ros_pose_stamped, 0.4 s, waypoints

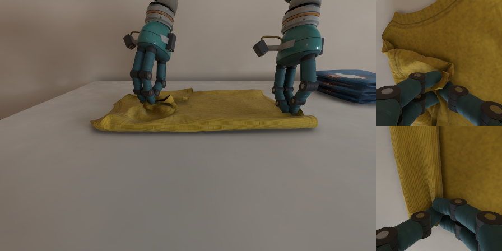R 483 -215 829, -34 0 -94, 94 -1 -34, 0, tips 0 -5 144, 12 1 144, -12 7 147. L 516 88 841, -39 17 -91, 84 -35 -42, 0, tips 0 7 145, 12 -5 147, -12 -4 147. Base. Head 0 29. Camera 188 0 945, 88 0 -48, 0 -100 0
right_pose: {position: {x: 0.4834, y: -0.2153, z: 0.8286}, orientation: {x: -0.698, y: -0.694, z: 0.125, w: 0.123}}
right_gripper: {position: 0.0000}
right_thumb: {thumb_x: 0.0000, thumb_y: -0.0054, thumb_z: 0.1441}
right_index: {index_x: 0.0115, index_y: 0.0008, index_z: 0.1441}
right_middle: {middle_x: -0.0115, middle_y: 0.0070, middle_z: 0.1467}
left_pose: {position: {x: 0.5160, y: 0.0877, z: 0.8406}, orientation: {x: -0.814, y: -0.540, z: 0.117, w: 0.181}}
left_gripper: {position: 0.0000}
left_thumb: {thumb_x: 0.0000, thumb_y: 0.0070, thumb_z: 0.1454}
left_index: {index_x: 0.0115, index_y: -0.0054, index_z: 0.1472}
left_middle: {middle_x: -0.0115, middle_y: -0.0045, middle_z: 0.1468}
base: {forward: 0.0000, left: 0.0000, turn_left: 0.000}
head: {pan: 0.000, tilt: 0.498}

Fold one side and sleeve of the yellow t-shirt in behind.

right_pose: {position: {x: 0.4892, y: -0.2145, z: 0.8275}, orientation: {x: -0.697, y: -0.693, z: 0.130, w: 0.128}}
right_gripper: {position: 0.0002}
right_thumb: {thumb_x: 0.0000, thumb_y: 0.0026, thumb_z: 0.1401}
right_index: {index_x: 0.0115, index_y: -0.0014, index_z: 0.1436}
right_middle: {middle_x: -0.0115, middle_y: -0.0007, middle_z: 0.1430}
left_pose: {position: {x: 0.5192, y: 0.0885, z: 0.8377}, orientation: {x: -0.815, y: -0.533, z: 0.125, w: 0.190}}
left_thumb: {thumb_x: 0.0000, thumb_y: -0.0058, thumb_z: 0.1394}
left_index: {index_x: 0.0115, index_y: 0.0060, index_z: 0.1415}
left_middle: {middle_x: -0.0115, middle_y: 0.0052, middle_z: 0.1421}
